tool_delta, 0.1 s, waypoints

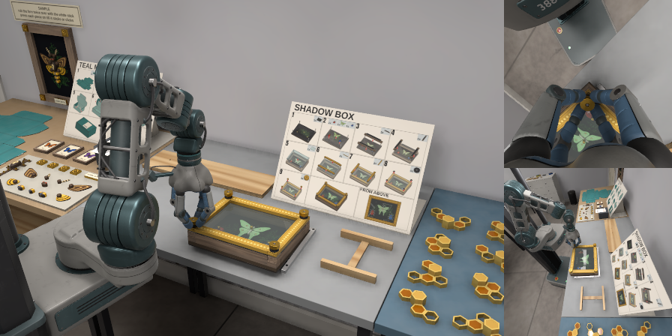R -183 757 1106, -2 99 -13, 49 12 87, 17, tips 0 -19 157, 18 0 157, 0 18 157, -18 0 157. Base. Camera 846, -2 48 88, 100 4 0

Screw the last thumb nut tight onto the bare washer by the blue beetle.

R500499501498500500485t500526485i464499475m500466475r538497473 B500500500
